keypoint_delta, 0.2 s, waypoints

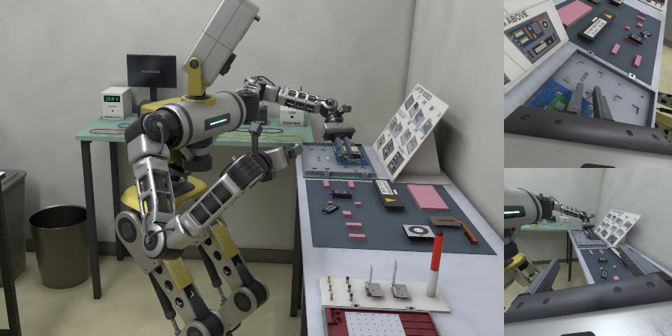R 73 407 1309, 38 8 92, 87 -36 -32, 110. L 347 558 1834, 24 60 -76, -95 0 -30, 19. Base. Camera 1415, 1 32 95, 100 -2 0

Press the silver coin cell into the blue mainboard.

R500500500 L520498539520502507509502509 B500500500
